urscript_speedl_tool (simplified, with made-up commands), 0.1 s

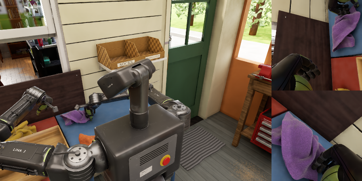R -319 719 1002, -5 100 7, -54 -9 84, 22, tips 15 25 125, 21 62 126, 4 63 125, -12 62 122, -28 64 110. L -533 568 863, -57 81 14, -25 0 -97, 38, tips 15 -20 124, 21 -73 125, 4 -73 125, -12 -74 122, -28 -76 109. Base. Camera 1536, -1 46 89, 100 2 0

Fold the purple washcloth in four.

right: speedl(in_tool([0.000, 0.000, 0.000, 0.00, 0.00, 0.00]), a=5)
right: rq_move(226)
right: set_thumb([-0.004, 0.014, 0.001])
right: set_index([0.000, -0.024, 0.001])
right: set_middle([0.000, -0.017, 0.000])
right: set_ring([0.000, -0.020, 0.000])
right: set_little([0.005, -0.021, 0.000])
left: speedl(in_tool([0.000, 0.000, 0.000, 0.00, 0.00, 0.00]), a=5)
left: rq_move(155)
left: set_thumb([0.000, 0.000, 0.000])
left: set_index([0.000, 0.000, 0.000])
left: set_middle([0.000, 0.000, 0.000])
left: set_ring([0.000, 0.000, 0.000])
left: set_little([0.000, 0.000, 0.000])
set_base([0.000, 0.000, 0.00])
